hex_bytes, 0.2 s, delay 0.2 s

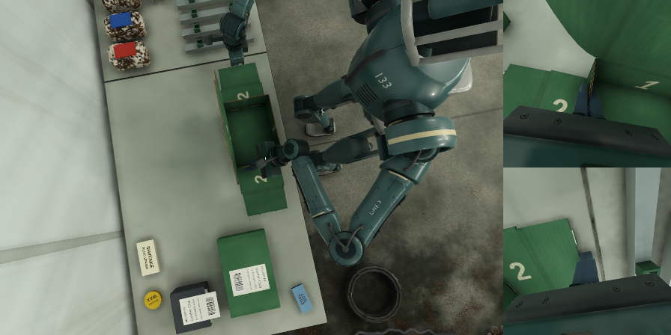R -58 990 543, -1 100 1, -20 -1 98, 0. L -11 963 140, -68 71 -15, -22 0 98, 2. Base. Camera 1822, 0 99 14, 100 0 0

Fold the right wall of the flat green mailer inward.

7FF7A16EE94283C7FCFFF800800800800800800FFF800800800
